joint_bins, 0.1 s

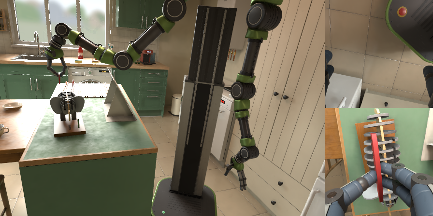R joints 79 36 82 12 -87 159, 221 -813 1155, -8 11 -99, -57 81 13, 0, tips 0 -9 144, 12 8 146, -12 8 145. L joints 35 -9 40 0 -66 0, 145 266 628, 8 5 -100, -82 -56 -9, 126, tips 0 75 145, 12 -74 147, -12 -74 147. Torso joints 803. Base. Camera 1245 -46 1427, -93 -15 -34, -19 98 9

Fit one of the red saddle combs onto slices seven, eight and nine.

128 128 127 128 128 128 0 128 128 128 128 128 128 128 128 128 128 128 128 128 128 128 255 128 128 128 128 128 128 128 128 128 128 135 131 128
